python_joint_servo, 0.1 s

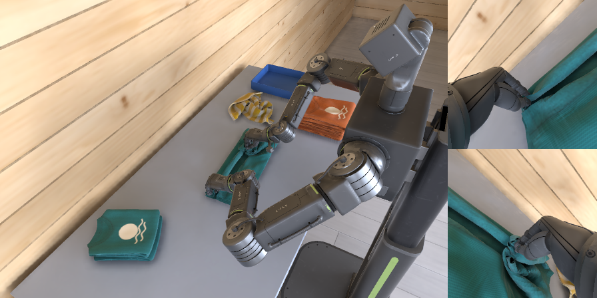R joints 78 36 -120 112 2 -72 114, 522 -111 45, 34 0 -94, 94 0 34, 0, tips 12 34 103, 18 38 104, 3 41 107, -11 38 102, -23 39 92. L joints 50 44 -88 108 -6 -64 91, 536 142 25, 34 0 -94, -94 0 -34, 0, tips 12 -29 105, 19 -41 105, 1 -42 105, -11 -39 102, -23 -40 92. Torso joints 744. Base. Camera 55 787 981, 40 -61 -68, -86 -51 -5
right.servo_j([1.357, 0.620, -2.101, 1.954, 0.031, -1.252, 1.986])
right.gripper.move(0.000)
right.move_thumb(0.012, 0.034, 0.103)
right.move_index(0.018, 0.038, 0.104)
right.move_middle(0.003, 0.041, 0.107)
right.move_ring(-0.011, 0.038, 0.102)
right.move_little(-0.023, 0.039, 0.092)
left.servo_j([0.879, 0.765, -1.538, 1.876, -0.111, -1.112, 1.595])
left.gripper.move(0.000)
left.move_thumb(0.012, -0.029, 0.105)
left.move_index(0.019, -0.041, 0.105)
left.move_middle(0.001, -0.042, 0.105)
left.move_ring(-0.011, -0.039, 0.102)
left.move_little(-0.023, -0.040, 0.092)
torso.move(0.744)
base.move(0.000, 0.000, 0.000)

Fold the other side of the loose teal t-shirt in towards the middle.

right.servo_j([1.352, 0.619, -2.102, 1.954, 0.026, -1.255, 1.988])
right.move_thumb(0.017, 0.063, 0.088)
right.move_index(0.016, 0.023, 0.096)
right.move_middle(0.004, 0.029, 0.100)
right.move_ring(-0.010, 0.039, 0.102)
left.servo_j([0.877, 0.765, -1.539, 1.876, -0.113, -1.113, 1.597])
left.move_thumb(0.017, -0.064, 0.087)
left.move_index(0.015, -0.022, 0.095)
left.move_middle(0.004, -0.033, 0.100)
left.move_ring(-0.011, -0.038, 0.102)
